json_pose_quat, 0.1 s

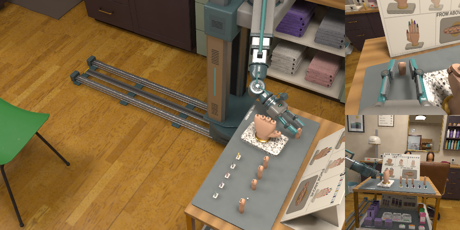R 429 -484 844, 91 -23 -34, -24 -97 0, 34. Base. Camera 652 -1618 2165, -40 53 -75, 84 53 -7
{"arm": {"position": [0.429, -0.484, 0.844], "rotation": [0.072, 0.813, -0.100, 0.570], "gripper": 0.034}, "base": [0.000, 0.000, 0.000]}

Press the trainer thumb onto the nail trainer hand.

{"arm": {"position": [0.433, -0.488, 0.874], "rotation": [0.102, 0.802, -0.163, 0.566]}}
